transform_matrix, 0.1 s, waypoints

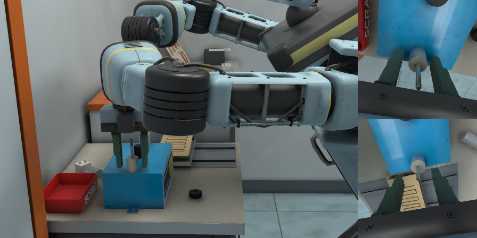R 497 -51 953, 0 0 -100, 100 0 0, 44. L 500 122 905, -1 -1 -100, -100 -1 1, 43. Base. Camera 291 1144 1290, 10 -96 -27, -100 -9 -4
right matrix: -0.004 1.000 0.004 0.497 1.000 0.004 -0.005 -0.051 -0.005 0.004 -1.000 0.953; gripper: 0.044
left matrix: 0.007 -1.000 -0.006 0.500 -1.000 -0.007 -0.007 0.122 0.007 0.006 -1.000 0.905; gripper: 0.043
base: 0.000 0.000 0.000

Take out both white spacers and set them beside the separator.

right matrix: -0.013 1.000 0.005 0.499 1.000 0.013 -0.002 -0.048 -0.002 0.005 -1.000 0.918
left matrix: 0.007 -1.000 -0.004 0.500 -1.000 -0.007 -0.008 0.121 0.007 0.004 -1.000 0.903; gripper: 0.005
base: -0.001 0.000 0.000
